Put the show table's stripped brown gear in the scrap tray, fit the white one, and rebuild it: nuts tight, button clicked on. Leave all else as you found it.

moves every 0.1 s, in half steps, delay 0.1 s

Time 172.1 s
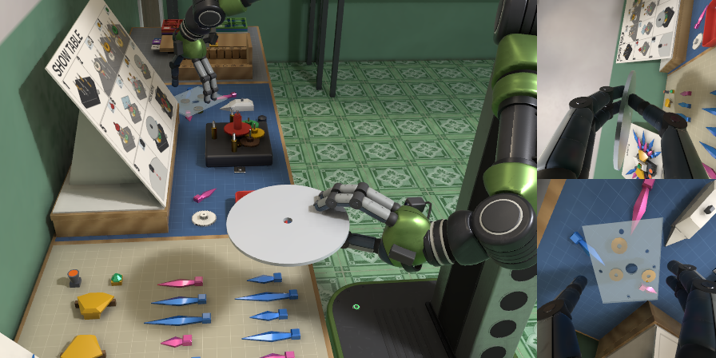C534 R453648567500600500577500437108t500437646i512562647m488562647e544555549 L521617400409483537484598507000t500509644i512493646m488494646e598563448

R516450477500494500500t500511500i500489500m500488500
R519456470500494500500t500512500i500489500m500488500
R523464464t500511498i500489499m500488497
R525468461500494500500t500511493i500489494m500488492
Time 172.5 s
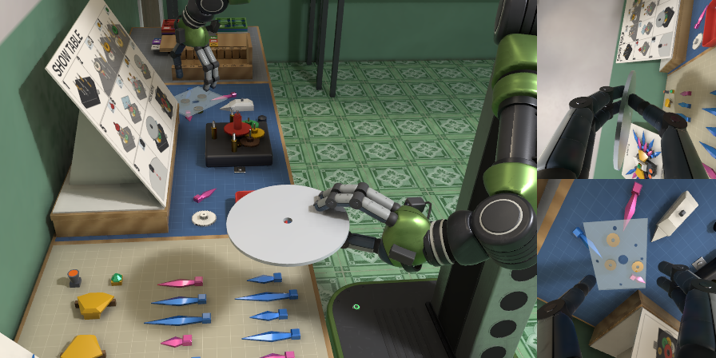C534 R456640563500600500579501439081t500450646i512549647m488548646e552558548 L521617400409483537484598507000t500509644i512493646m488494646e598563448

R528474457t500513487i500488489m500487486
R531478454498494498500t500513486i500487485m500488487
R529482453498494500500t500512490i500489489m500489492
R529486453498494500500t500511495i500490494m500490496
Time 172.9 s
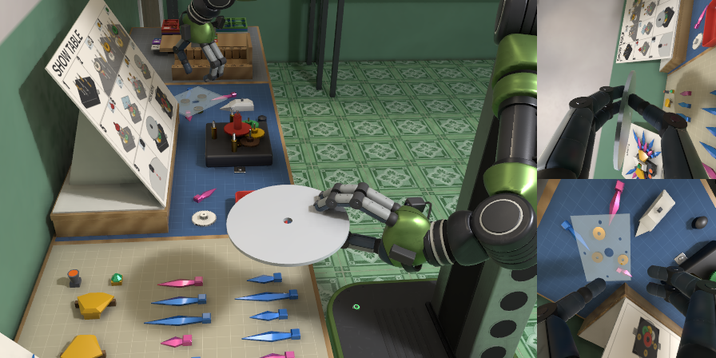C534 R460636556500600500581500442048t500467632i512532634m488531632e558560546 L521617400409483537484598507000t500509644i512493646m488494646e598563448

R529490453500494500500t500509498i500490498m500494499
R530492451500494500500t500505500i500495500m500495500
R530494451500494500500t500501500m500499500
R532494452t500505498i500497499m500496499
